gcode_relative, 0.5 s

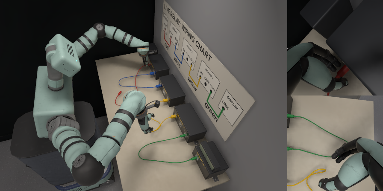R 500 -271 194, 58 38 -72, -37 -66 -65, 46, tips 13 10 104, 17 69 105, 4 69 105. L 658 310 40, 9 -25 -96, -10 -96 24, 24, tips 13 -21 105, 18 -57 105, 3 -57 105. Base. Camera 335 -695 926, 18 62 -76, 96 -29 -1

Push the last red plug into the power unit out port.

T1 G91 G1 X0.0 Y0.0 Z0.0 A0.0 B0.0 C0.0 S46.8
T2 G91 G1 X-11.9 Y4.9 Z27.9 A0.0 B0.0 C0.0 S24.3
